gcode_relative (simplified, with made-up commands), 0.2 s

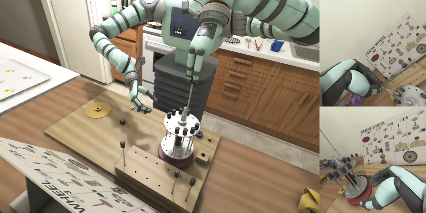R 474 42 144, -15 88 -45, 98 8 -18, 40, tips 13 13 105, 18 66 105, 3 66 105. L 551 193 351, 2 1 -100, -99 -14 -2, 7, tips 12 -28 105, 18 -47 105, 3 -49 105. Base. Camera 914 287 541, -71 -34 -62, -48 87 7

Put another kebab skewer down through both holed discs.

T1 G91 G1 X-0.2 Y0.4 Z0.1
T2 G91 G1 X-41.8 Y7.3 Z-9.4 A-0.3 B-0.1 C-1.9 S0.0
